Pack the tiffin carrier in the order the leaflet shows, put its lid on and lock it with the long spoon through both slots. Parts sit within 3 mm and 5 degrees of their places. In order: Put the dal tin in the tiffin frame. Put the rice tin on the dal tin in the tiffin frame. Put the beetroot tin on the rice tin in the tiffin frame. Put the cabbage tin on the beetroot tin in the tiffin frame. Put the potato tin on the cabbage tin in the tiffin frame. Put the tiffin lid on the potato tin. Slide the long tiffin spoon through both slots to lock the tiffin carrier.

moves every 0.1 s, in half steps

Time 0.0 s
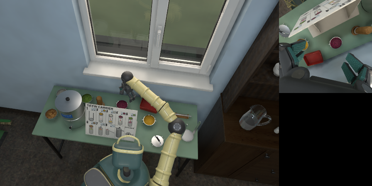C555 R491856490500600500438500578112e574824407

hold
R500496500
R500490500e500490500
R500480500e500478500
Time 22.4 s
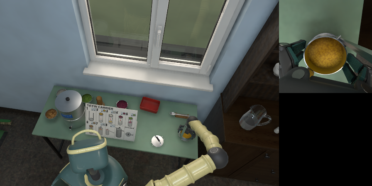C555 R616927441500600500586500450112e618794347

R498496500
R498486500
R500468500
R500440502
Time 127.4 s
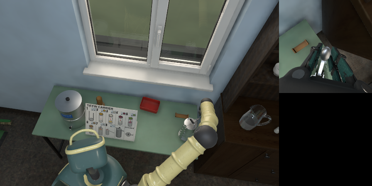C555 R642876457521597513550500413029e591751359

R466500480
R470498483
R477498487
R488498492
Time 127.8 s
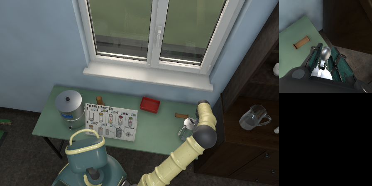C555 R637876454521597513550500413029e589747357

R496500499
hold
hold
R498498499500500500527
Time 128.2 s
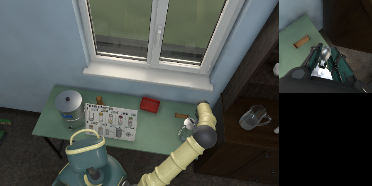C555 R636876453521597512550500413029e589747357

hold
hold
hold
R500498500
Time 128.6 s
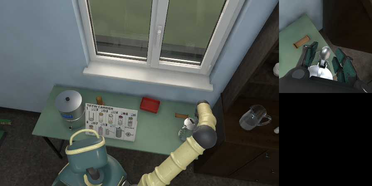C555 R636876453521597512550500413056e589747357

R502486501
R503472503
R508448507
R516428511e495482482
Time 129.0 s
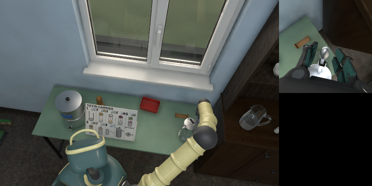C555 R637870454521597512550500413056e589745355

R525414514e495482482
R528412517
R527424516
R525438515
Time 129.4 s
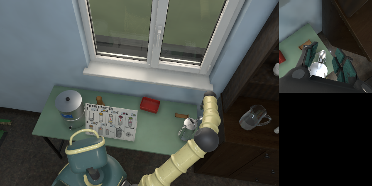C555 R642854457521597512550500413056e589742351

R518458511
R510474507
R503488503
hold
